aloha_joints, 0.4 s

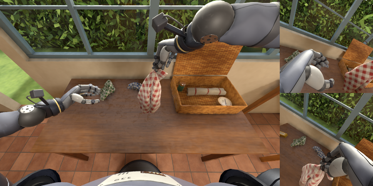R joints 119 45 -99 124 81 -65 82, 467 -67 532, -4 25 -97, 99 14 0, 0, tips 17 38 125, 25 47 125, 4 47 124, -12 48 122, -27 49 109. L joints 67 93 -95 136 -25 -6 170, 416 196 412, 16 -89 -43, -99 -17 -1, 45, tips 15 -17 124, 21 -76 125, 4 -77 125, -12 -78 122, -28 -79 110. Torso joints 897. Base. Head 0 52. Camera 125 0 801, 62 0 -79, 0 -100 0
[1.164, 1.626, -1.665, 2.381, -0.436, -0.109, 2.975, 0.47, 0.015, -0.017, 0.124, 0.021, -0.076, 0.125, 0.004, -0.077, 0.125, -0.012, -0.078, 0.122, -0.028, -0.079, 0.110, 2.082, 0.785, -1.723, 2.170, 1.414, -1.139, 1.439, 0.00, 0.017, 0.038, 0.125, 0.025, 0.047, 0.125, 0.004, 0.047, 0.124, -0.012, 0.048, 0.122, -0.027, 0.049, 0.109, 0.897, 0.000, 0.000, 0.000, 0.001, 0.907]

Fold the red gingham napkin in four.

[1.162, 1.625, -1.662, 2.380, -0.430, -0.110, 2.970, 0.47, 0.015, -0.017, 0.124, 0.021, -0.077, 0.125, 0.004, -0.077, 0.125, -0.012, -0.077, 0.122, -0.027, -0.079, 0.110, 2.055, 0.791, -1.709, 2.131, 1.450, -1.087, 1.298, 0.00, 0.017, 0.059, 0.116, 0.020, 0.036, 0.119, 0.005, 0.043, 0.122, -0.012, 0.047, 0.122, -0.027, 0.050, 0.109, 0.897, 0.000, 0.000, 0.000, 0.001, 0.907]
